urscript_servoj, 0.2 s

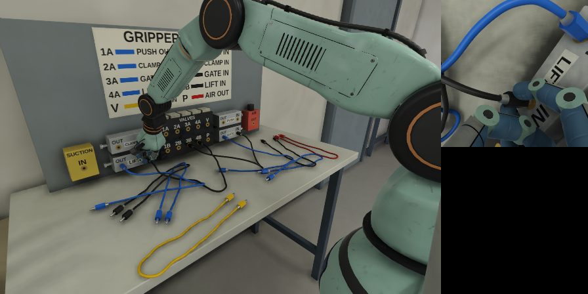R joints -10 55 68 -12 25 20, 711 113 50, 43 1 -90, 90 0 43, 19, tips 0 27 99, 13 -1 142, -12 -1 141. Torso joints 281. Base. Camera -57 398 413, 72 -59 -37, -63 -77 -1
servoj([-0.1759, 0.9516, 1.1895, -0.2138, 0.4384, 0.3413])
rq_move(221)
set_thumb([0.000, 0.027, 0.099])
set_index([0.013, -0.001, 0.142])
set_middle([-0.012, -0.001, 0.141])
set_torso([0.281])
set_base([0.000, 0.000, 0.0000])

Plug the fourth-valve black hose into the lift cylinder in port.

servoj([-0.1738, 0.9707, 1.1466, -0.2031, 0.4576, 0.3286])
rq_move(248)
set_index([-0.001, 0.002, 0.136])
set_middle([0.002, 0.002, 0.136])
